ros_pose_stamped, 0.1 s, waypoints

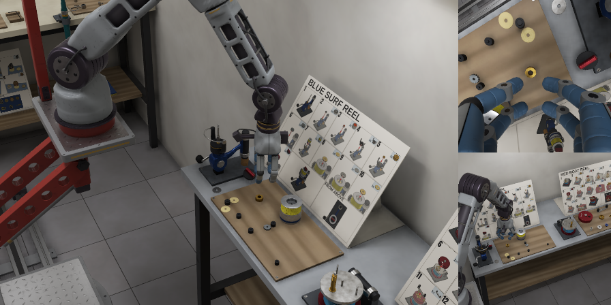R 611 -393 84, -1 1 -100, 44 90 1, 24, tips 19 -22 145, 18 18 145, -18 17 145, -18 -17 145. Base. Camera -119 -1538 1105, 39 72 -58, 88 -47 1
pose: {position: {x: 0.6107, y: -0.3931, z: 0.0837}, orientation: {x: -0.224, y: -0.975, z: -0.004, w: 0.005}}
gripper: {position: 0.0236}
thumb: {thumb_x: 0.0187, thumb_y: -0.0217, thumb_z: 0.1453}
index: {index_x: 0.0184, index_y: 0.0179, index_z: 0.1448}
middle: {middle_x: -0.0184, middle_y: 0.0173, middle_z: 0.1447}
ring: {ring_x: -0.0184, ring_y: -0.0174, ring_z: 0.1450}
base: {forward: 0.0000, left: 0.0000, turn_left: 0.000}

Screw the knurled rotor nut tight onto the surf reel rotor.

pose: {position: {x: 0.6130, y: -0.4013, z: 0.0457}, orientation: {x: -0.236, y: -0.972, z: 0.001, w: 0.002}}
gripper: {position: 0.0305}
thumb: {thumb_x: 0.0187, thumb_y: -0.0243, thumb_z: 0.1466}
index: {index_x: 0.0184, index_y: 0.0234, index_z: 0.1464}
middle: {middle_x: -0.0184, middle_y: 0.0234, middle_z: 0.1463}
ring: {ring_x: -0.0184, ring_y: -0.0233, ring_z: 0.1463}
base: {forward: 0.0000, left: -0.0003, turn_left: 0.000}
